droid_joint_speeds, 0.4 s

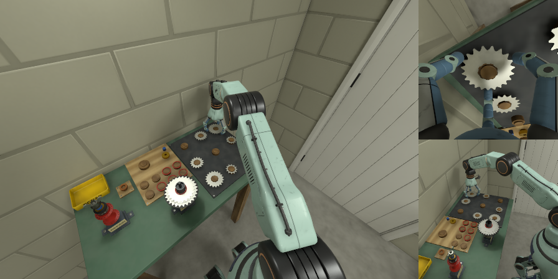R joints 24 55 51 4 66 -152, 596 -277 20, 0 0 -100, -60 80 -1, 86, tips 0 -52 147, 44 25 147, -44 25 147. Torso joints 262. Base. Camera 40 163 645, 57 -40 -71, -58 -82 0

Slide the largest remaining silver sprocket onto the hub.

[0.00, -0.04, 0.02, 0.00, 0.02, 0.00, 0.51, 0.000, 0.013, 0.000, -0.004, -0.003, 0.000, 0.004, -0.003, 0.000, 0.000, 0.000, 0.000, 0.000]
